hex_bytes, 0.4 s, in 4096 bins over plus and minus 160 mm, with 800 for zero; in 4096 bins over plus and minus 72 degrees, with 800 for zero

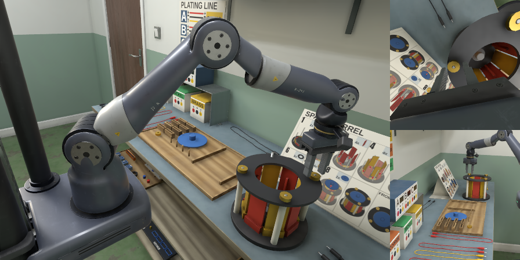R 358 405 575, 0 100 0, -96 0 -29, 39. Base. Camera 605, 2 45 89, 100 -4 0

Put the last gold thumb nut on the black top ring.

4409EF6BF8007FF686A51800800800
